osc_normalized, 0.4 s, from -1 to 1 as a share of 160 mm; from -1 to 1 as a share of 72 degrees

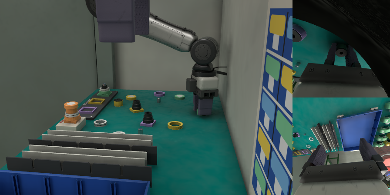R 385 -229 280, 0 0 -100, 0 -100 0, 94. L 500 248 17, 0 0 -100, 34 -94 0, 28. Base. Camera 467 -595 302, -15 95 -29, 99 16 -1

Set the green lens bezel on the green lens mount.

[0.000, 0.000, 0.000, 0.000, 0.000, 0.000, -1.00, -0.246, 0.098, 0.138, 0.002, -0.004, 0.129, 0.57, 0.000, 0.000, 0.000]
